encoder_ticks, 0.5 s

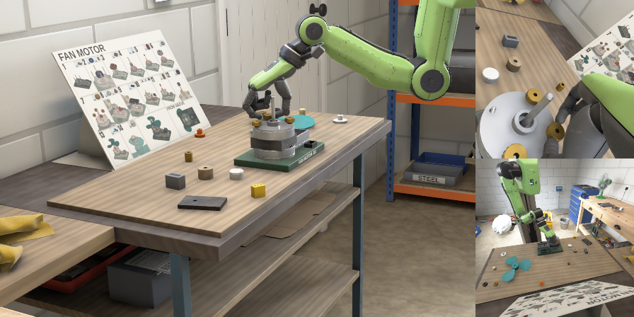R joints 2 -2 119 -84 -3, 476 -141 100, 0 0 -100, 100 5 0, 12, tips 19 28 107, 18 66 108, 6 44 70, -10 42 62. Torso joints 790. Base. Camera 607 1444 491, -4 -96 -29, -100 5 -4
2074,2024,3396,1097,2011,12,19,28,107,18,66,108,6,44,70,-10,42,62,790,0,0,2048

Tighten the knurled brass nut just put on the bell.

2074,2024,3396,1097,2011,3,7,34,106,28,57,107,7,44,69,-10,42,61,790,0,0,2048
